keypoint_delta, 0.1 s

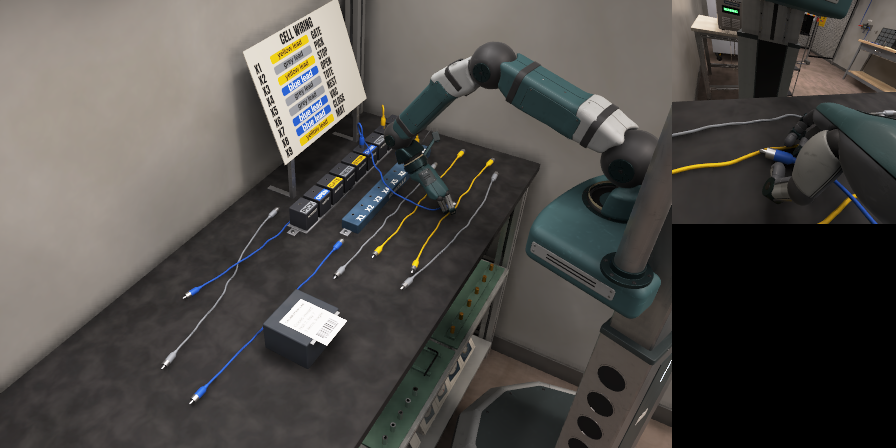R 295 1025 1321, 45 88 12, 27 0 -96, 16, tips 18 25 106, 17 69 108, 6 44 74. Base. Camera 1027, 0 63 77, 100 0 0

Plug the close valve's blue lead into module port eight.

R501507500500500504502500495t500500501i500500500m500500500 B500500500
